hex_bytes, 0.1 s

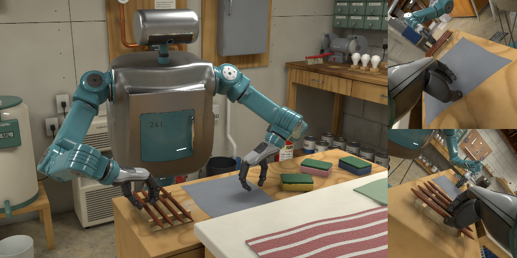R -137 517 987, 25 96 14, 85 -29 44, 18, tips 15 31 125, 21 63 126, 4 63 125. L 182 535 1137, 0 100 0, 90 0 43, 32, tips 15 -23 124, 21 -71 125, 4 -70 125. Base. Camera 560, 0 30 95, 100 1 0

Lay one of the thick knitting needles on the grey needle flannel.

7FD80382A800800800D078008008008008008008008008008017FF832800800800A92800800800800800800800800800800800800
